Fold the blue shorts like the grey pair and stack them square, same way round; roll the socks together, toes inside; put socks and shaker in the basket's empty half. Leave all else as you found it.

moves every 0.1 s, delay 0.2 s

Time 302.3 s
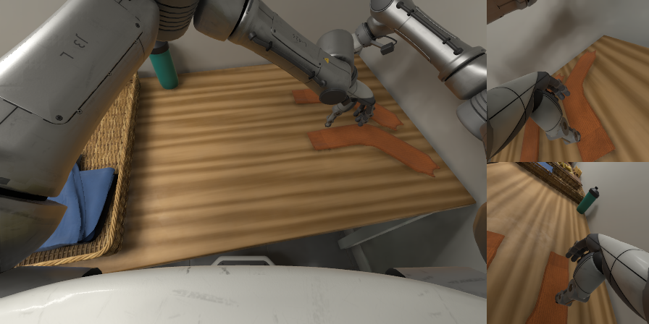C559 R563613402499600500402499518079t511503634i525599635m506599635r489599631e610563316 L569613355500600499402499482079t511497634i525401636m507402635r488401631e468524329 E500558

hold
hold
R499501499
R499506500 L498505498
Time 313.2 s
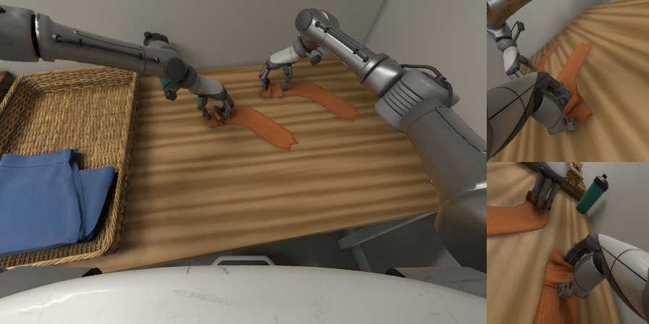C559 R524628412500600500402500518051t513518634i525587636m506583635r489579631e581572329 L469628375501600500402501482035t515473633i525423635m507420635r489426632e386535321 E500558

L475501504
L477501504
L479501504
Rt500501500r500499500 L481501503
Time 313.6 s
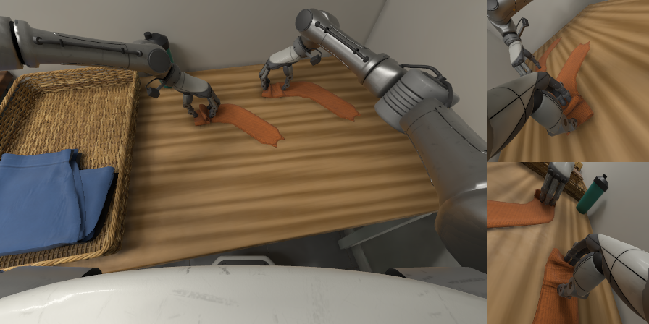C559 R525628412500600500402500518051t513518634i525587636m506583635r489579631e581572329 L458628377501600500402501482037t514475633i525422636m507420635r489427632e380538317 E500558

L484501503
L488501502
L495501501
hold
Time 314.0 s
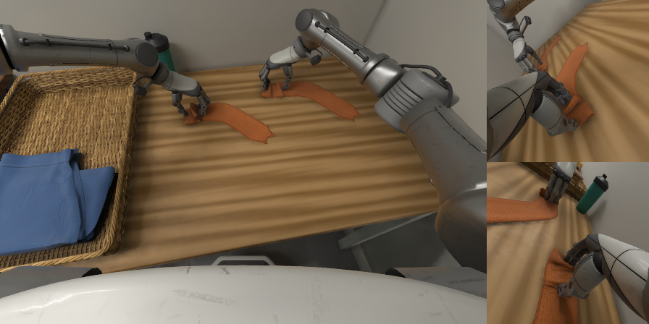C559 R525628412500600500402500518051t513518634i525587636m506583635r489579631e581572329 L451628379501600500402501482038t514475633i525423636m507420635r489427632e377540314 E500558

hold
L501499499500500500500
hold
hold
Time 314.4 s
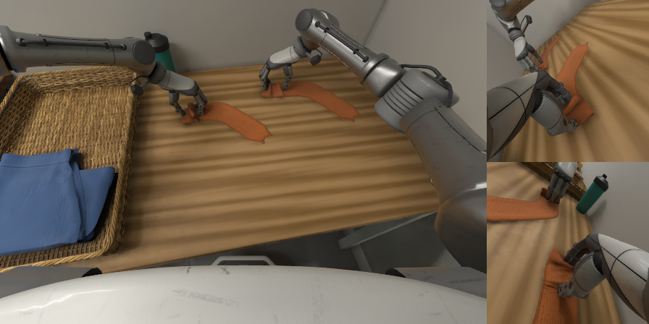C559 R525628412500600500402500518051t513518634i525587636m506582635r489579631e581572329 L450628379501600500402501482038t514475633i525423636m507420635r489427632e377540314 E500558

hold
hold
R501497499t501509498i499494499m500497499 L501500500t499503501i500497500m500498501r500497500
R501492499t502521496i499487498m500494499 Lt497514502i500486502m500487502r500484502
R502489499t503533491i499481497m500490498r500499500 L501500499500500501500t496526501i500475501m500476501r500473501
